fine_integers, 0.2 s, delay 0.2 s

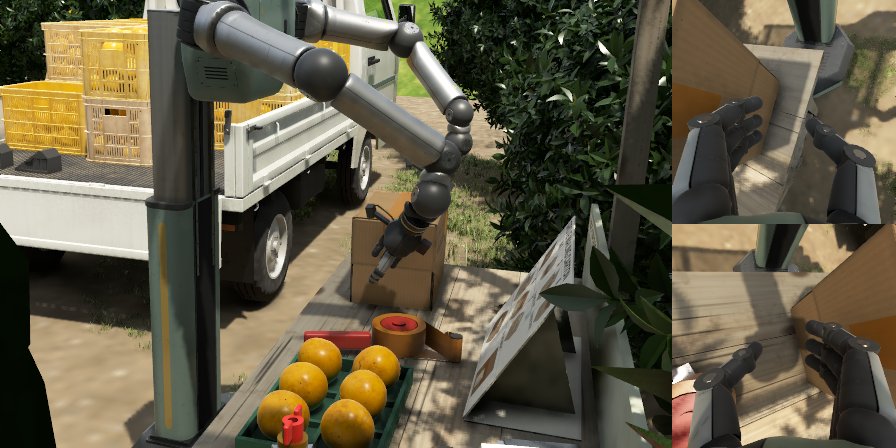R 477 -232 126, -49 37 -79, 10 92 37, 49, tips 0 -35 145, 23 33 147, 0 32 147, -23 33 147. L 450 204 126, -41 -45 -79, -26 89 -37, 50, tips 0 35 145, 23 -33 147, 0 -33 147, -23 -33 146. Base. Camera 850 -1783 683, -28 92 -28, 95 30 3
47661,-23160,12562,17,-25591,-5314,4938,0,-3460,14532,2303,3288,14679,0,3248,14670,-2303,3280,14687,44964,20368,12568,2299,-25806,6014,5009,0,3494,14484,2303,-3267,14662,0,-3286,14661,-2303,-3330,14643,0,0,0

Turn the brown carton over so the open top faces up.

48042,-22799,12383,-602,-25559,-5440,5005,0,-3503,14538,2303,3318,14683,0,3277,14674,-2303,3310,14690,44944,20324,12287,2472,-25655,5932,5020,0,3541,14508,2303,-3213,14660,0,-3240,14688,-2303,-3340,14636,-3,-22,0
